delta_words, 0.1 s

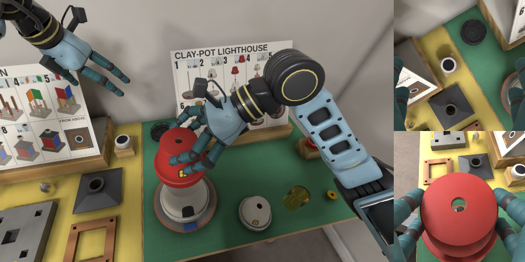R -30 288 222, -76 65 -7, -9 0 100, 66, tips 19 -42 131, 19 40 131, -19 46 131, -19 -46 131. L -241 248 393, 14 91 40, 94 0 -33, 112, tips 19 66 131, 19 -66 131, -19 -66 131, -19 66 131. Base. Camera 1331, 0 74 67, 100 0 0

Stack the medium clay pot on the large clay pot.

R down 9 away 1 tipaway 0 close 15t500525496i500460490m500455490r500545490 L right 0t500499500i500500500m500500500r500500500 B500500500
